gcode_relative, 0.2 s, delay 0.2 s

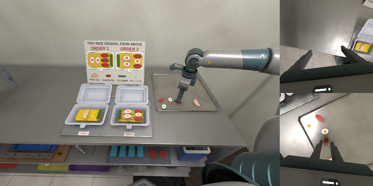R 492 -406 860, 0 0 -100, 65 -76 0, 34. L 646 427 1053, 0 0 -100, 0 -100 0, 128. Base. Head -19 44. Camera 133 -27 1346, 68 -23 -69, -32 -95 0

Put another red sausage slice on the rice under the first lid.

T1 G91 G1 X-0.2 Y0.0 Z-2.1 A0.0 B0.0 C0.0 S29.3
